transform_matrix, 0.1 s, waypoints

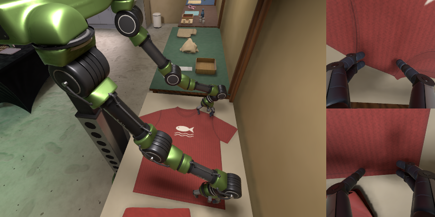R 532 -314 836, 0 0 -100, 100 -1 0, 70, tips 0 -44 145, 12 43 146, -12 43 146. L 536 276 837, 0 0 -100, -100 1 0, 70, tips 0 44 146, 12 -43 147, -12 -43 147. Base. Camera 395 -566 1748, -15 68 -72, 98 17 -5
right matrix: 0.009 1.000 -0.003 0.532 1.000 -0.009 0.001 -0.314 0.001 -0.003 -1.000 0.836; gripper: 0.070; thumb: 0.000 -0.044 0.145; index: 0.012 0.043 0.146; middle: -0.012 0.043 0.146
left matrix: -0.008 -1.000 -0.005 0.536 -1.000 0.008 -0.003 0.276 0.003 0.005 -1.000 0.837; gripper: 0.070; thumb: 0.000 0.044 0.146; index: 0.012 -0.043 0.147; middle: -0.012 -0.043 0.147
base: 0.000 0.000 0.000

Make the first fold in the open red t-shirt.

right matrix: 0.000 1.000 -0.001 0.532 1.000 0.000 0.001 -0.314 0.001 -0.001 -1.000 0.829; index: 0.012 0.042 0.147; middle: -0.012 0.042 0.147
left matrix: 0.000 -1.000 -0.001 0.537 -1.000 0.000 0.001 0.276 -0.001 0.001 -1.000 0.831
